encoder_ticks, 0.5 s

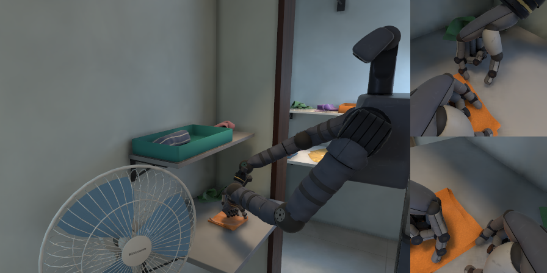R joints 61 20 -92 41 121 -40 -22, 617 -96 778, -35 32 -88, 85 51 -15, 20, tips 15 22 124, 15 71 125, 6 43 74, -10 40 66, -22 39 60. L joints 29 6 -39 67 46 -53 16, 547 -49 784, -29 -46 -84, -93 35 13, 19, tips 15 -23 124, 15 -71 125, 6 -43 74, -10 -40 66, -21 -39 59. Torso joints 762. Base. Camera 19 1109 1419, 52 -83 -21, -85 -53 0
2743,2271,997,2512,3425,1592,1793,20,15,22,124,15,71,125,6,43,74,-10,40,66,-22,39,60,2381,2117,1610,2812,2570,1450,2226,19,15,-23,124,15,-71,125,6,-43,74,-10,-40,66,-21,-39,59,762,0,0,2048

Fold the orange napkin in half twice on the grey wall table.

2742,2269,997,2508,3426,1590,1792,20,15,22,124,15,72,125,6,43,74,-10,40,66,-21,39,60,2364,2115,1604,2830,2552,1454,2242,20,15,-23,124,15,-71,125,6,-44,74,-10,-40,66,-21,-39,59,762,0,0,2048
